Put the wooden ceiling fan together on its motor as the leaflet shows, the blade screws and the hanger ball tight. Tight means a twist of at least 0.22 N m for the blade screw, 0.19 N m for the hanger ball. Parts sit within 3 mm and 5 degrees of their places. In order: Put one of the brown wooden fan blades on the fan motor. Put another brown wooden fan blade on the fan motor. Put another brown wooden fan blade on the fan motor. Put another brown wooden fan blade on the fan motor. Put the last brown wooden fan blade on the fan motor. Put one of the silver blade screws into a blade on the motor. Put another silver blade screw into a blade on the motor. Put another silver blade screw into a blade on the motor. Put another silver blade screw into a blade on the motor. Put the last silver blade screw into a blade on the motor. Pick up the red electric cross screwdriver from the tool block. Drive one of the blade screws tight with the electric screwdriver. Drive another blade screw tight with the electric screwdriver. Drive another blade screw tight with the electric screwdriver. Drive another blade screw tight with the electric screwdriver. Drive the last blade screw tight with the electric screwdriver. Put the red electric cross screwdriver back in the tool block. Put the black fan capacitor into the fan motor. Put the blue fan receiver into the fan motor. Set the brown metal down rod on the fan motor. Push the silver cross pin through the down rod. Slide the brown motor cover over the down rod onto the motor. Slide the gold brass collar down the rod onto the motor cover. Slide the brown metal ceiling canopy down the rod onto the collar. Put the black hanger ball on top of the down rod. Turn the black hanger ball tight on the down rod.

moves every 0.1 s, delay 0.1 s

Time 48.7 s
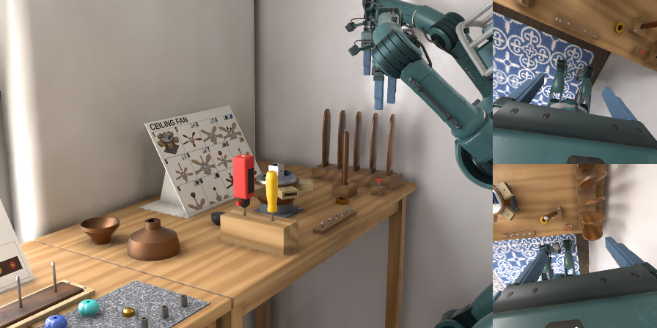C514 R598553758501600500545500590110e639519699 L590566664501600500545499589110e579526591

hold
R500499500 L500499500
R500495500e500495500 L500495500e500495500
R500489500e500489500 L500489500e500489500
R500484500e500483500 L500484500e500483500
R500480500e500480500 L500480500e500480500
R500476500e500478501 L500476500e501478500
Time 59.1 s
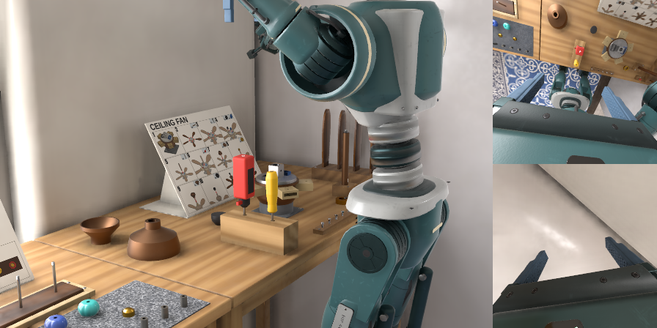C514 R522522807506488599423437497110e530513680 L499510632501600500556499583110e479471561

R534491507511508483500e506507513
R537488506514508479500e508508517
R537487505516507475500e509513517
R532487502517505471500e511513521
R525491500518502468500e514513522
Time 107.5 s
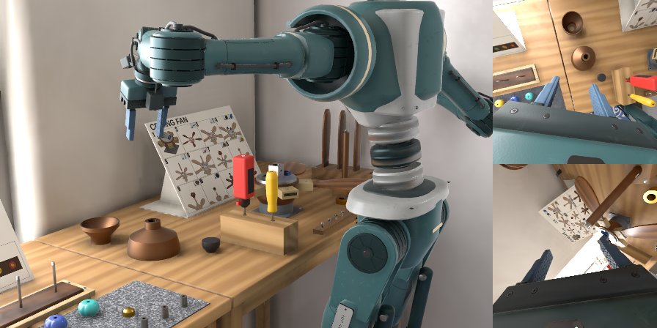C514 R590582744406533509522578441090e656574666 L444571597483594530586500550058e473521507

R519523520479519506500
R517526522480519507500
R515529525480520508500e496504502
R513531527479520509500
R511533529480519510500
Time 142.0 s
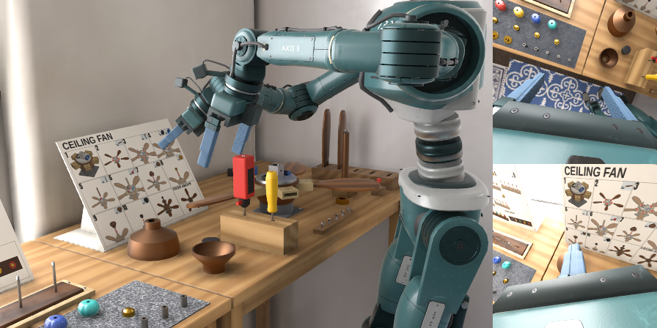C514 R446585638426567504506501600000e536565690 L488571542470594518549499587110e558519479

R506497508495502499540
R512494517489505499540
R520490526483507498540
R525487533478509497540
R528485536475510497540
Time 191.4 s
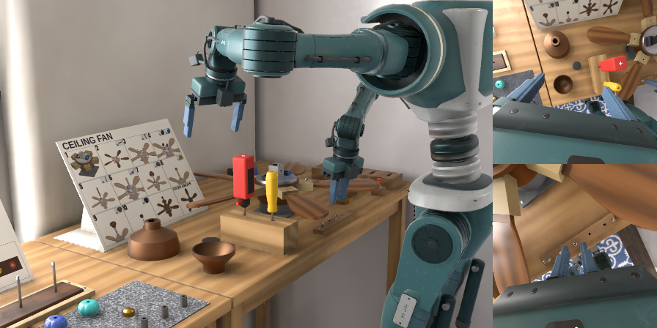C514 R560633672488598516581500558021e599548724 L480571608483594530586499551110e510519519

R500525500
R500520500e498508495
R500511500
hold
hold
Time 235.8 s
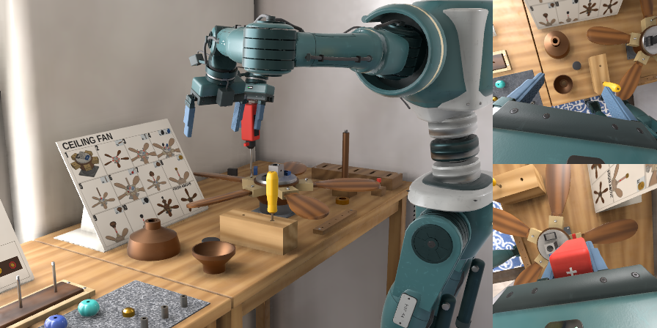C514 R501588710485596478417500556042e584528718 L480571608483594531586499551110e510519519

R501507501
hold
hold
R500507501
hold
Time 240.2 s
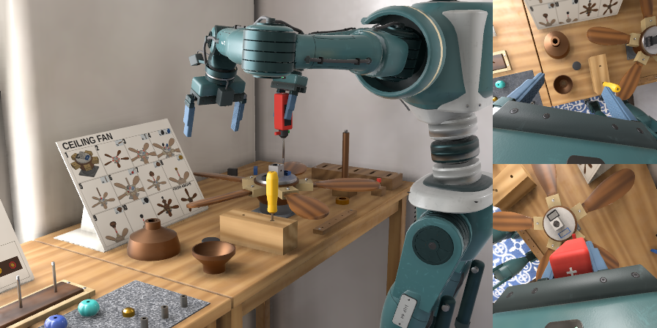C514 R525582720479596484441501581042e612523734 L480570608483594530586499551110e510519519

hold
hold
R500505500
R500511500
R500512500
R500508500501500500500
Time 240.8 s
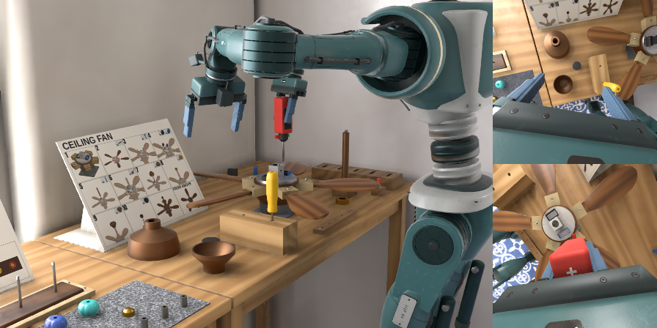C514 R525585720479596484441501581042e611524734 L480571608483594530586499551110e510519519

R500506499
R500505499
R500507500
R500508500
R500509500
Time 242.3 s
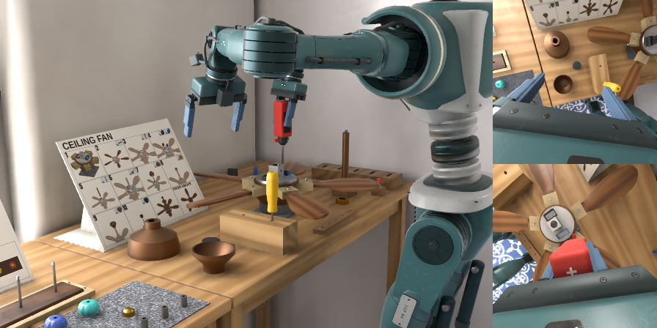C514 R525587720479597485441499581042e611525734 L480571608483594531586499551110e510519519

hold
hold
R501508502
hold
R501508500
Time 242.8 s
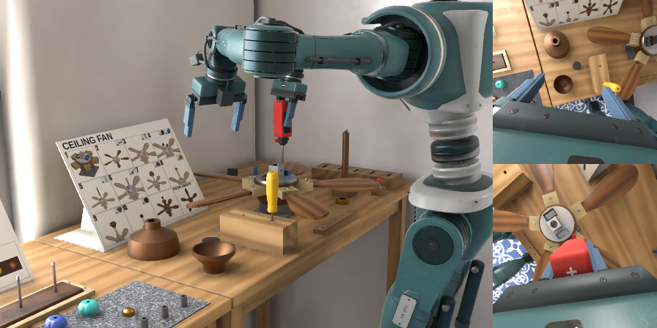C514 R525587720479597485441500581042e611525734 L480571608483594531586499551110e510519519

hold
hold
hold
hold
hold
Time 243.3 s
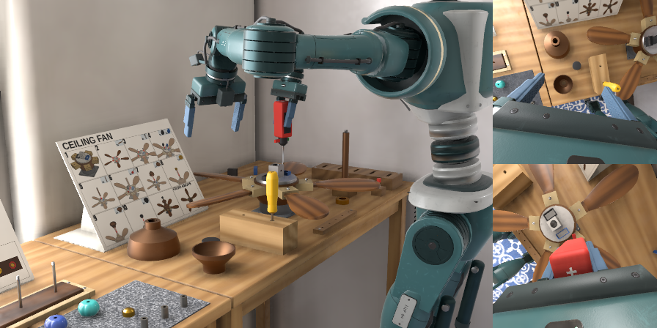C514 R525587720479597485441500581042e611525734 L480571608483594531586499551110e510519519

hold
hold
R501508502
hold
hold
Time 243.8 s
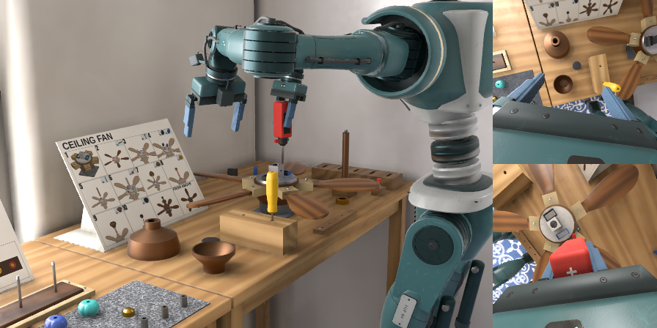C514 R525588720478597485441499581042e611526734 L480571608483594531586499551110e510519519

hold
hold
hold
hold
hold
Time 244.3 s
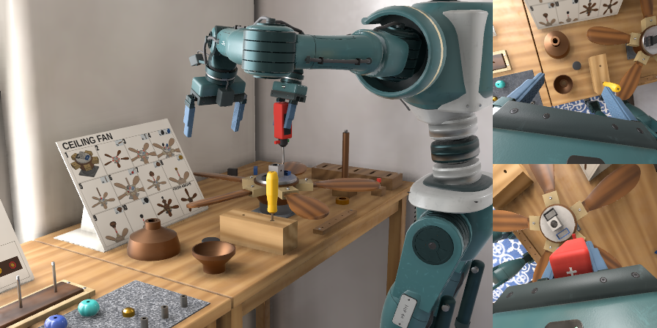C514 R525588719479596484441500581042e611526734 L480571608483594530586499551110e510519519

hold
hold
hold
hold
hold
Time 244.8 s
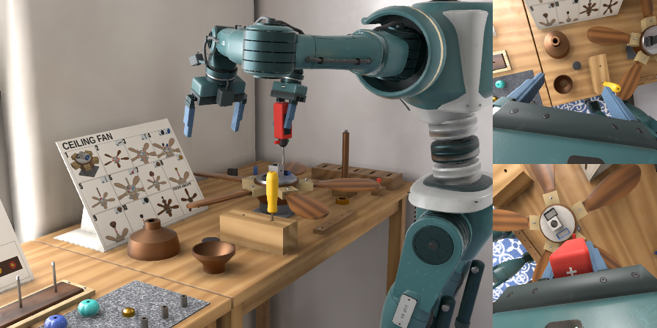C514 R525588719479596484440500580042e611526734 L480571608483594530586499551110e510519519

R501505501
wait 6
R500506501
hold
hold
hold
R501504501500501500500
R501499501500500500500
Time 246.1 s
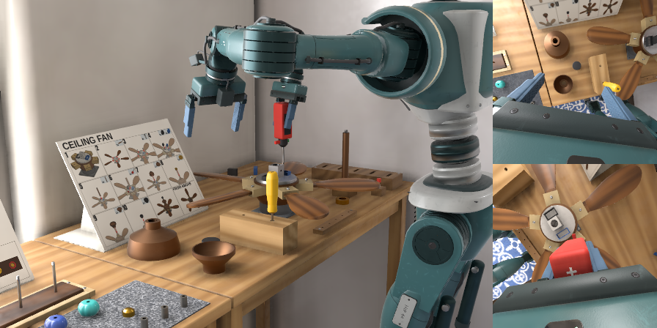C514 R525588719479597484439500579042e611526734 L480571608483594531586499551110e510519519

R501487501
R501473499
R503455491500501499500e501478500
R508456482499501500500e505477501
R517472473
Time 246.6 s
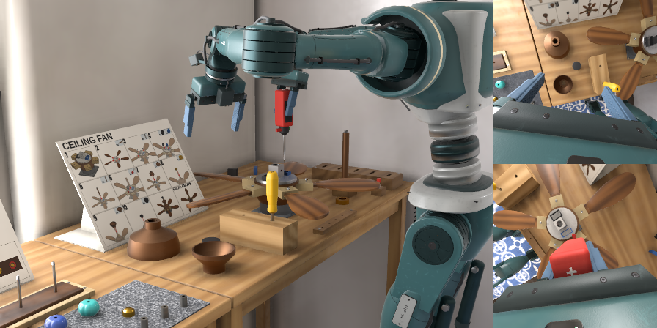C514 R526576717479597484440500580042e612522734 L480570608483594530586499551110e510519519

R527492468499501501500
R530510468
R525520473
R518524479500500499500
R510519485501501499500
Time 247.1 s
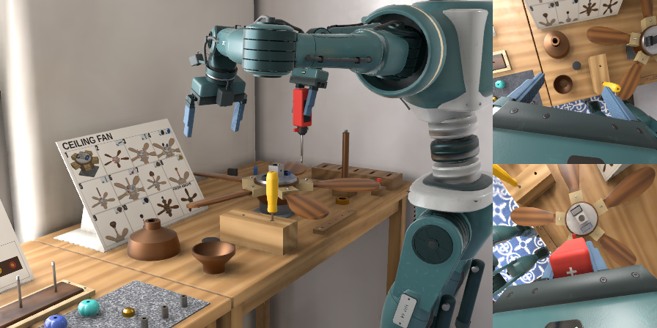C514 R539578702478596484441500581042e621520736 L480571608483594530586499551110e510519519

R505511492
R502503497
hold
hold
R500505500499500499500
R501511501
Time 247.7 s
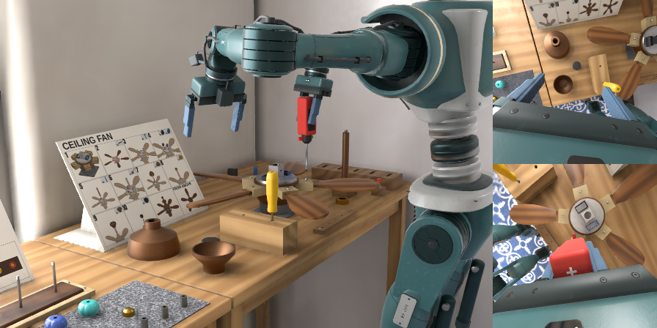C514 R541582699479596485442500581042e622522736 L480571608483594530586499551110e510519519

R501512501
R500508501e500500499
R500505500
R500505499
R501506499
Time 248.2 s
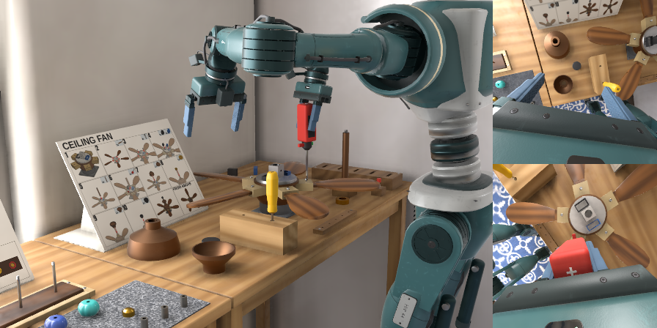C514 R541587700479597484442501581042e621523736 L480571608483594530586499551110e510519519

R501505500
R501506500
hold
hold
hold
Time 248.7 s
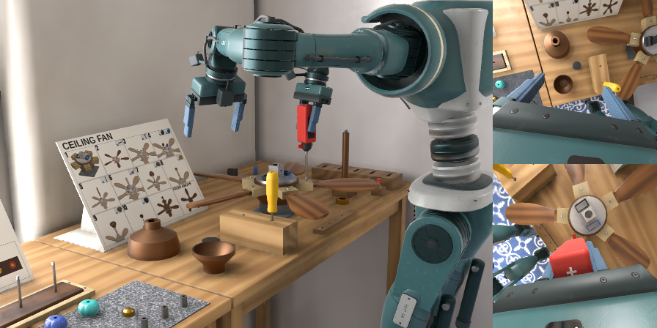C514 R540587699479596484442500581042e621524736 L480571608483594531586499551110e510519519

hold
hold
hold
hold
hold
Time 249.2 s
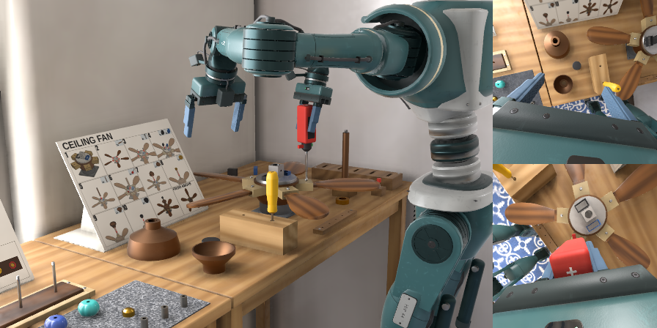C514 R541587699479596484442500581042e621524736 L480571608483594530586499551110e510519519

hold
hold
hold
hold
R501506500
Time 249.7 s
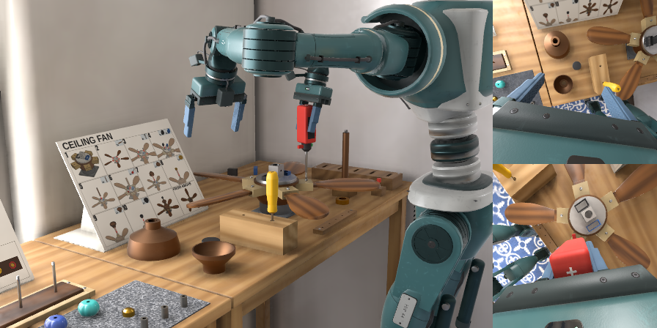C514 R540588699479596484442500581042e621524736 L480571608483594530586499551110e510519519

hold
hold
hold
hold
hold
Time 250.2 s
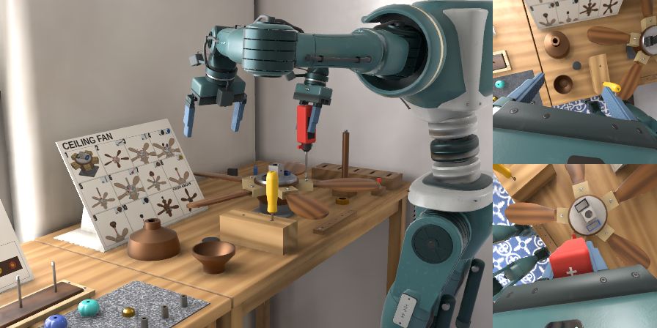C514 R540588699479596484442500581042e621524736 L480571608483594531586499551110e510519519

hold
hold
hold
hold
hold
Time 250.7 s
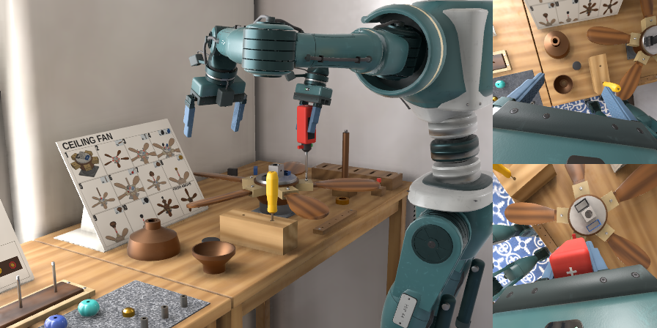C514 R540588699479596484442500581042e621524736 L480571608483594530586499551110e510519519

hold
hold
R502505500
hold
hold
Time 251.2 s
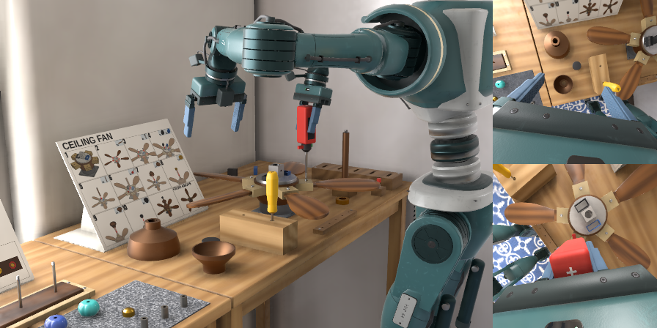C514 R540588699479596484441500581042e621524736 L480571608483594530586499551110e510519519

R501505500
hold
hold
hold
hold
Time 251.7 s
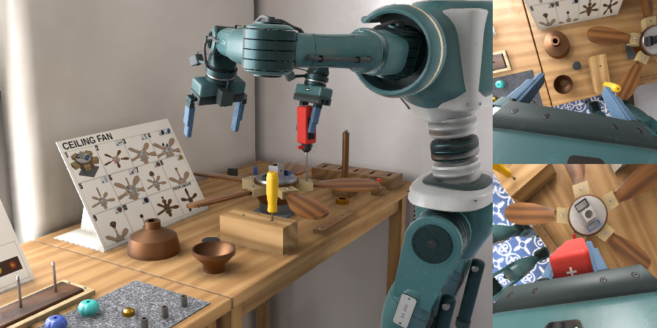C514 R541588699479596484442500581042e621524736 L480571608483594530586499551110e510519519

R501505500
hold
hold
hold
R501505500
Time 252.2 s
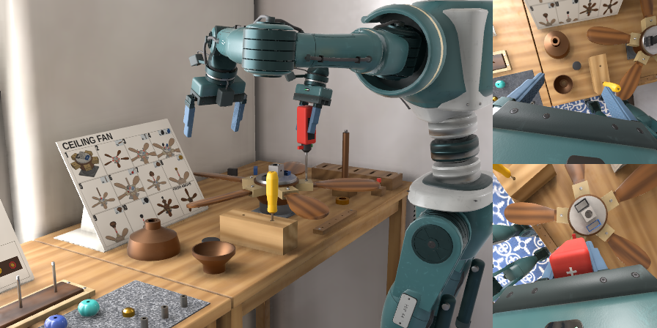C514 R540588699479596484442500581042e621524736 L480571608483594530586499551110e510519519

hold
R501505500500500499500
hold
hold
hold
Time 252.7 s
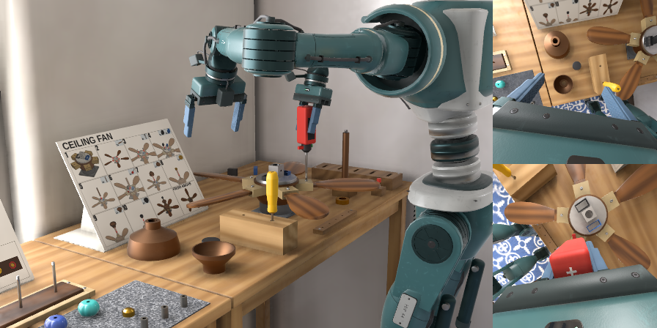C514 R540588699479596484441500580042e621524736 L480571608483594530586499551110e510519519

R501506500
hold
hold
R501503501500501499500
R501499500500499499500
R501487500
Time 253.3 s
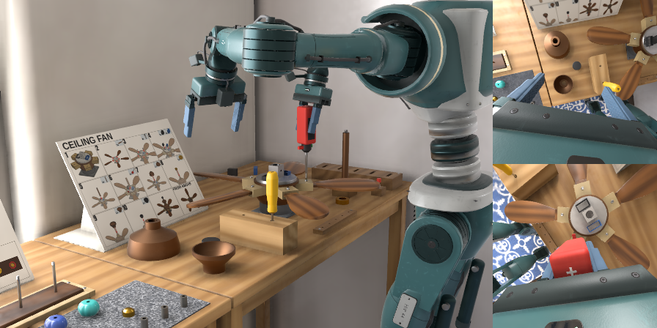C514 R540588699479596483439500579042e621524736 L480571608483594530586499551110e510519519

R498473496
R489464484500498500500
R479467471500495500500e469483492
R472472464500494500500e462485489
R471477461500494500500e459486485
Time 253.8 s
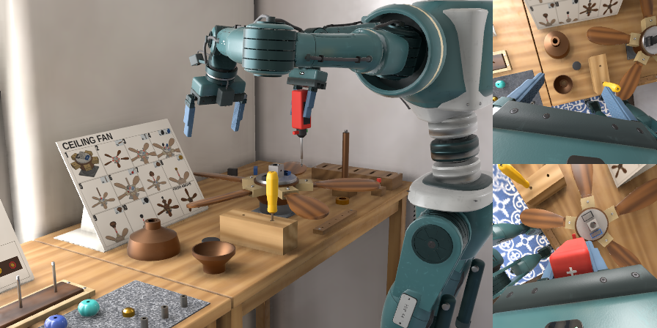C514 R535575691481597483435501576042e615519735 L480571608483594530586499551110e510519519

R471483460500494500500
R469488459500494500500
R468495457500493501500
R469502457500493501500
R470509458499493501500e460503470
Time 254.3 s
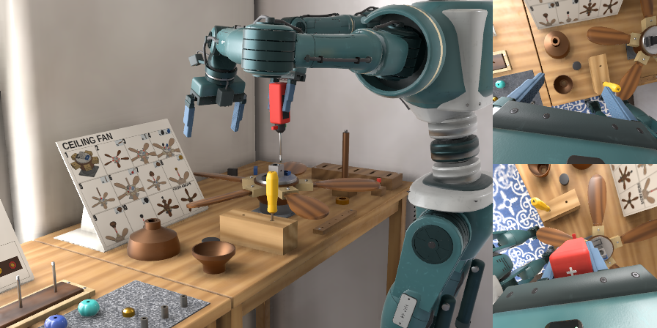C514 R519569669483597481427501568042e592515724 L480571608483594530586499551110e510519519

R470515460499494500500
R472520462500494500500
R474525464500494501500
R475528467500495501500
R478528471500496501500
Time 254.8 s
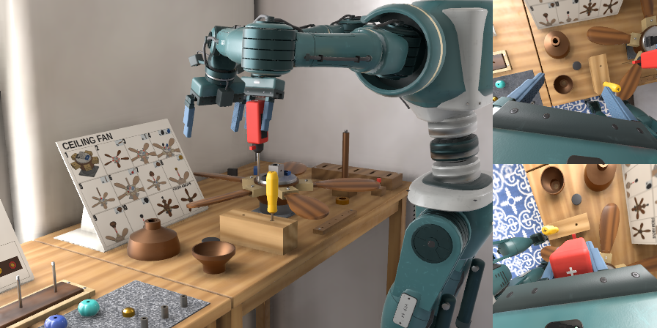C514 R504579647486597478419502559042e573520707 L480571608483594530586499551110e510519519

R483523477500497501500e485512475
R488517483500497501500e490508481
R493509492e495505490
Re498502497
hold
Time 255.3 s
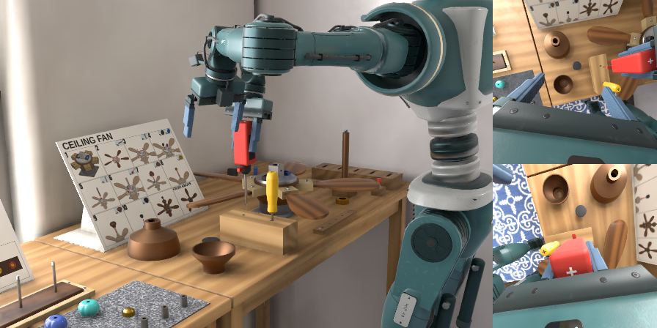C514 R497589637486596477416501555042e566527694 L480571608483594530586499551110e510518519

hold
R498506501500501500500
R497512502
R498512502500501500500
R499508501
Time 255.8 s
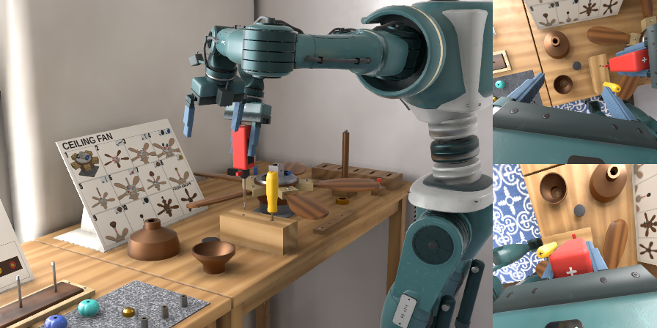C514 R496592638486596477417501556042e566528693 L480571608483594530586499551110e510519519

R500508500
R501508500
R500505500
R500501500
hold
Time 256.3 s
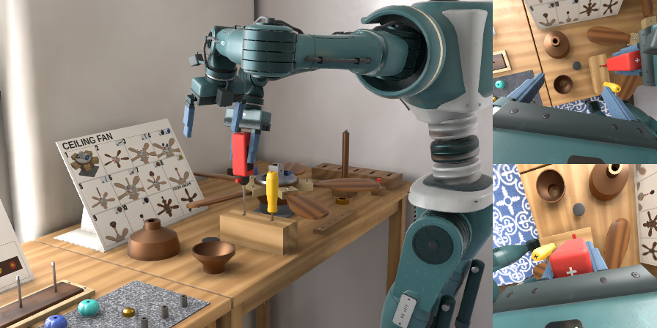C514 R496596638486596478417501556042e566531693 L480571608483594530586499551110e510519519

hold
R500512500
R500525500
R501530500
R500525500e500511495
R501518500e500508496
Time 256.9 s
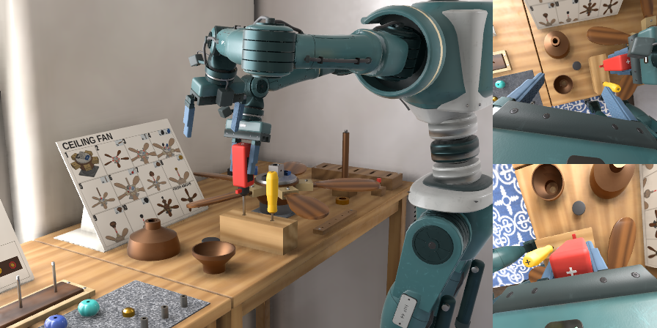C514 R496604638486596477417501556042e566536692 L480571608483594530586499551110e510519519

R501512500e501505498
R500506501e499502498
hold
hold
hold
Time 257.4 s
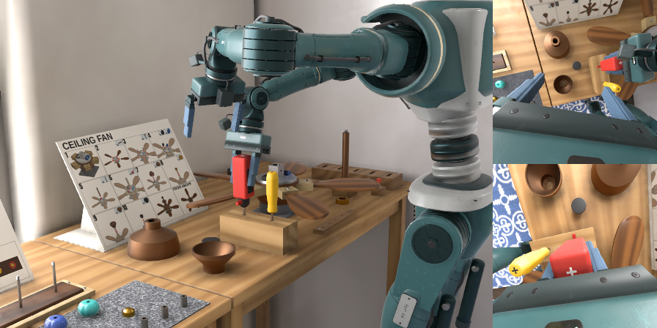C514 R496610638486596477417501556042e566538690 L480571608483594530586499551110e510519519

R501500500500500500516
hold
hold
hold
R504498507
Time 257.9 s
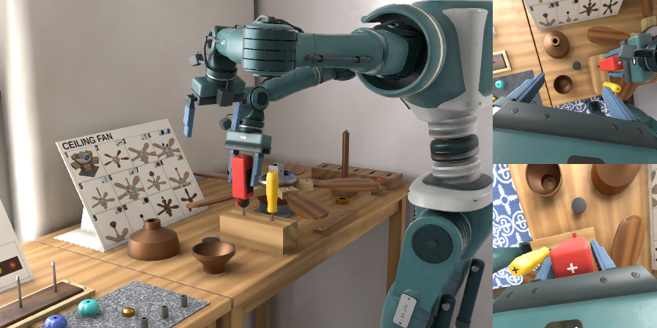C514 R497610638486596477417501556058e566538691 L480571608483594530586499551110e510519519

R512493518
R519485524
R524476523
R525468512
R523461498e511473519
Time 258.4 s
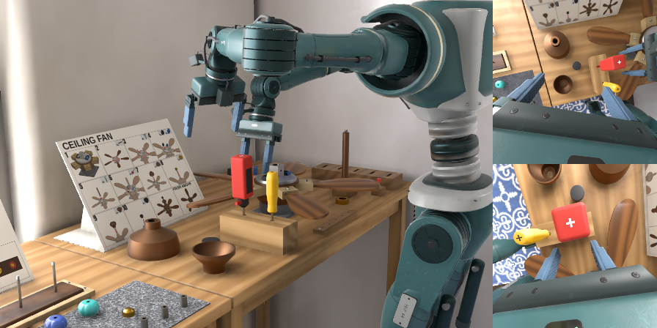C514 R505602648485596477417501556058e571534702 L480571608483594530586499551110e510519519

R521457488
R521457485
R521457485
R520456486
R520456485e504471501
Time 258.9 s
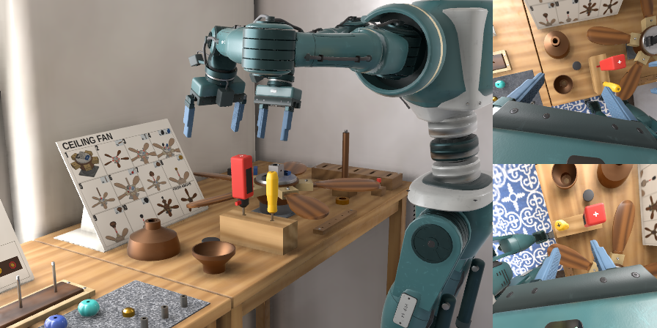C514 R516580642485596478417501556058e576521709 L480571608483594530586499551110e510519519

R520456485e504472500
R519459486e504476499
R517463488
R514470490
R511476492
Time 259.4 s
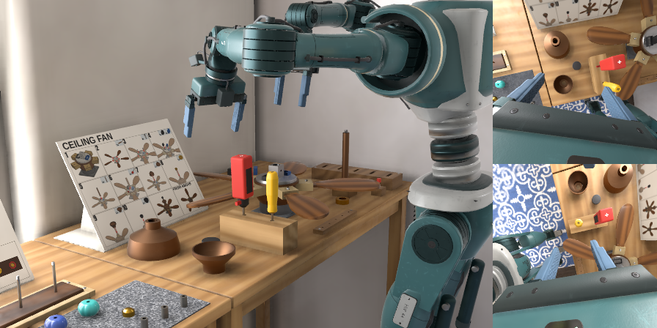C514 R527558635486596478417501556058e578508709 L480571608483594530586499551110e510519519

R507485495
hold
hold
R500501500
hold
hold
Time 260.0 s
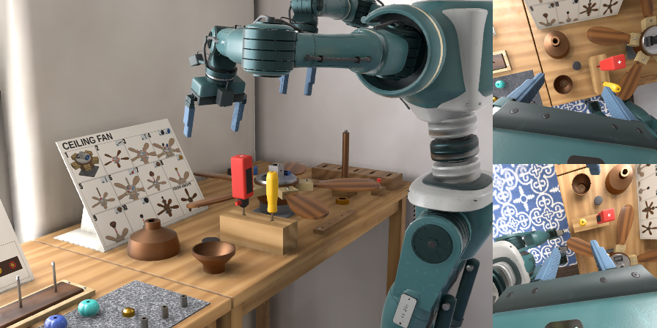C514 R529553633486596477417501556058e578504709 L480571608483594530586499551110e510519519

B500500501
R500500500 B500497506
B500491515
B499485526
B499479537
B499474546
